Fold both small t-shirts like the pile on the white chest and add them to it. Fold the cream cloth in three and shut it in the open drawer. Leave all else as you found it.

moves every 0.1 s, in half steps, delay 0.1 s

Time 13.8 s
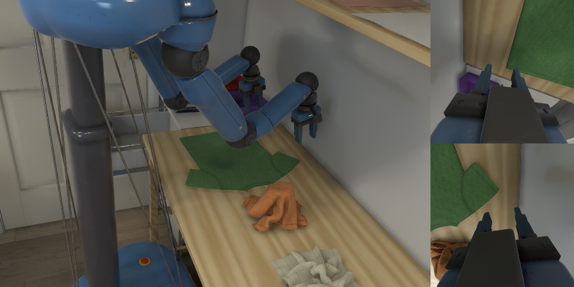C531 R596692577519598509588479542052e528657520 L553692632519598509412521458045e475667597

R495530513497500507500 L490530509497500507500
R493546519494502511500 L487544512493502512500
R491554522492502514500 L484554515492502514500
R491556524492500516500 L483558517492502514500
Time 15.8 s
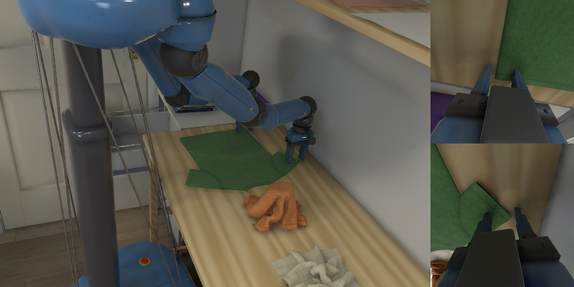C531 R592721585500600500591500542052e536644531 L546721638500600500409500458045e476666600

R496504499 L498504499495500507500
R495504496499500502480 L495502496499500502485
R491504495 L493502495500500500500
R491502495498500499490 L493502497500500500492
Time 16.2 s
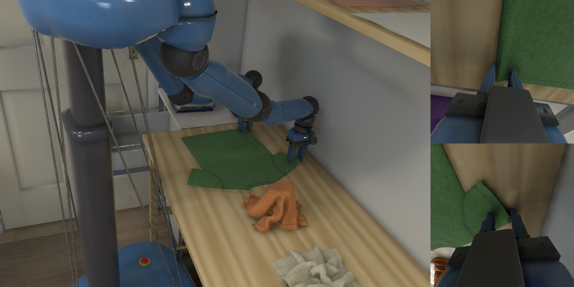C531 R592721585495600498591505542032e539640533 L546721638495600498409495458030e478665601

R493502497 L493504497
R494504498500500500496 L494504498500500500495
R493504495 L494504498
R493504495500500500493 L494504498500500500494
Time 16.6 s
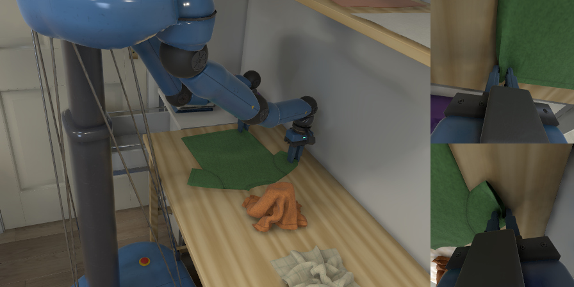C531 R590721584496600498591505542018e537643532 L545721637495600498409495458017e477665601

R493504495 L493504495
R493504497500500500495 L493504495500500500494
R493504497500500500495 L493504497500500500494
R493504495 L494504498
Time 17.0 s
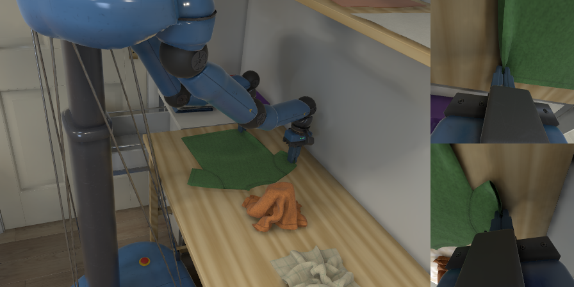C531 R589721583496600498591505542004e535645531 L543721636495600498409495458004e476666600

R493504495 L493504497
R491504495 L489504496
L491504496499500502490
hold
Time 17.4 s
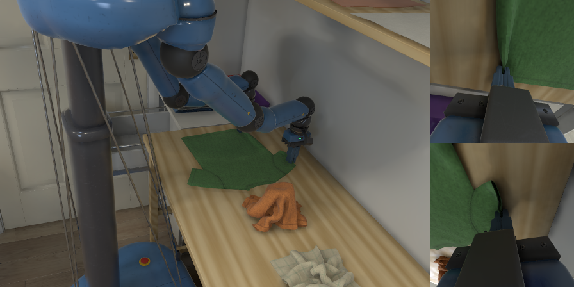C531 R588721583496600498591505542004e534648529 L542721636496600498409496458004e474667599

hold
hold
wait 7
R496488499502500494500 L498498499502500494500
R494470498504500489500 L498492499504500489500
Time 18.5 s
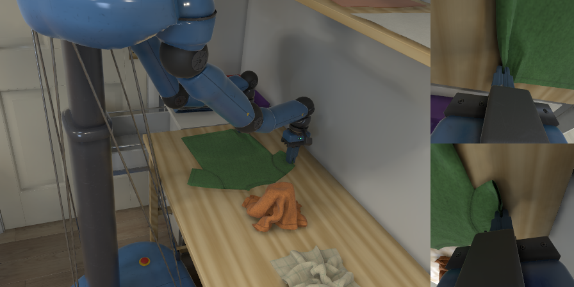C531 R587721583496600498591505542004e533648529 L542721636495600498409495458003e474667599

R489460494507500488500 L496486499506500485500
R484456492508500486500 L494484498508500486500
R475456488506500483500 L493482495508500484500
R469456486508500484500 L493482495508500484500
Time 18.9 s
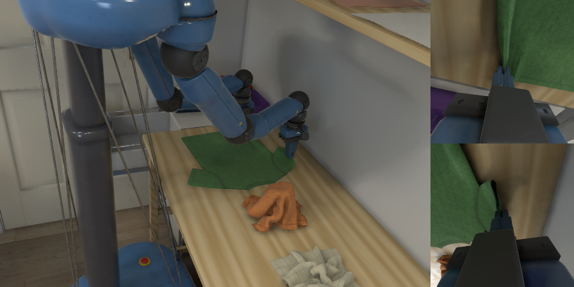C531 R585713582505600503591494541004e526657523 L541719636505600502409506458003e468670596

R464458482508500484500 L489484496508500484500
R458460480506500483500 L487484495508500484500
R451466477508500484500 L487484495509500482500
R445470475508500484500 L485486494509500482500
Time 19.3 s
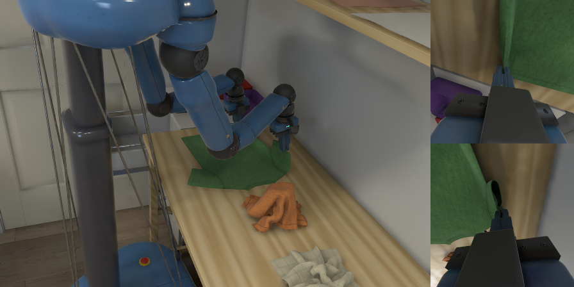C531 R577704578518598509589480541004e514665515 L539715635518598509411520459003e460673592

R440478473509500482500 L484488492509500482500
R440484473509500482500 L484490492509500482500
R440492471509500482500 L484492492509500482500
R440500473509500482500 L484496492509500482500
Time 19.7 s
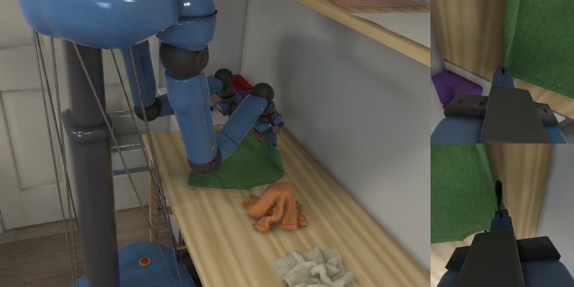C531 R564699572532594515585465539004e501672503 L536712633531594515415534461003e449675586

R440508473506500483500 L483498494509500482500
R443514474506500483500 L485500494509500482500
R451522477509500482500 L488504493509500482500
R457526479508500484500 L488506493509500482500
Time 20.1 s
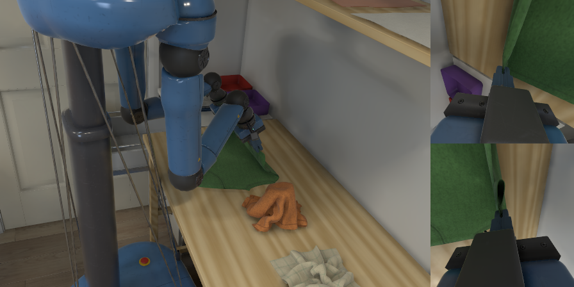C531 R551700566544587521579451536004e489676488 L532712631543588521420548464003e438676580

R462532481508500484500 L489510494509500482500
R467534485508500484500 L493510497506500483500
R475538488508500486500 L494510498506500483500
R481540493508500486500 L496512499508500484500
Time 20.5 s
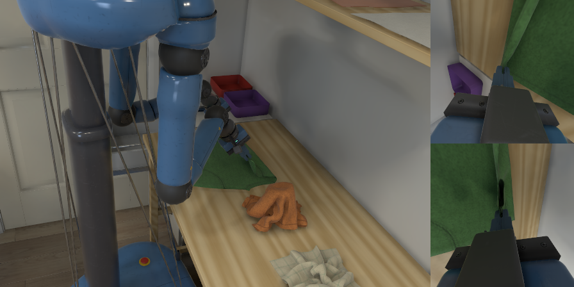C531 R542706562555579526572439533004e482675473 L530714630555580526428561467003e429675575

R489540496508498486500 L496514499508500486500
R494534498507498488500 L498512499507500488500
R496520499 L498506499
R498506499501500498500
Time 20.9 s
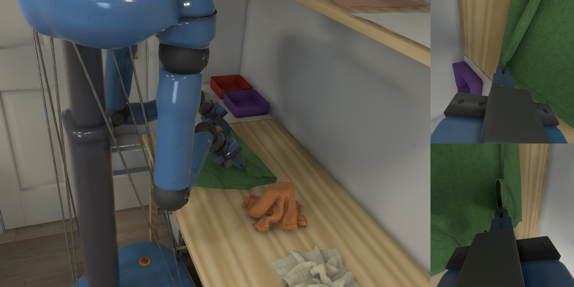C531 R539715561563571531565430529004e481674466 L529716630563572530435570471003e423674571

L500500500501500498500
hold
hold
R500500500500500500513 L500498500500500500513
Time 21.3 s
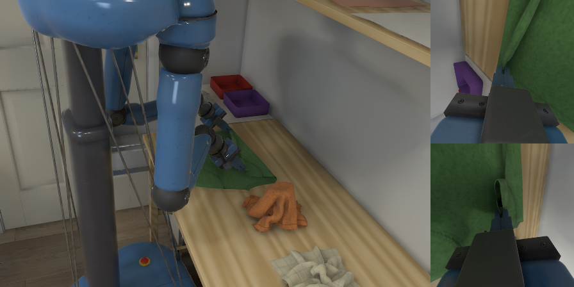C531 R539716561564571531564429529004e481674465 L529717630564570531436571471003e423674571

R502498501 L502498501
R504496501500500500524 L504496501500500500524
R506494502 L506494502
R507494503 L505492504
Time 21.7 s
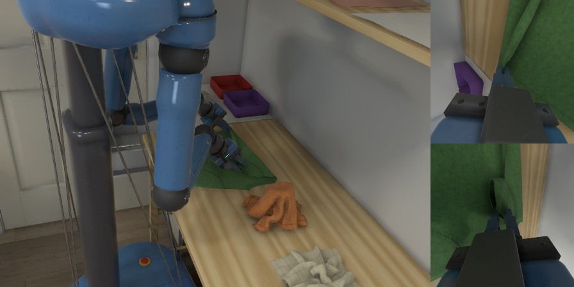C531 R539716561564571531564429529025e481674466 L529716630564571531436571471003e423674571

R506494502 L506494502
R504494501 L504496501
hold
R500498500 L500498500
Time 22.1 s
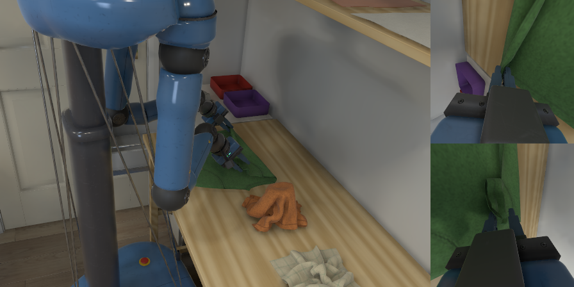C531 R541714561564571531564429529028e481674466 L530715630564571531436571471015e424674572

R493494497 L493494497
R482490491 L484490492
R473486487 L473486486
R468484483500502500503 L468482483
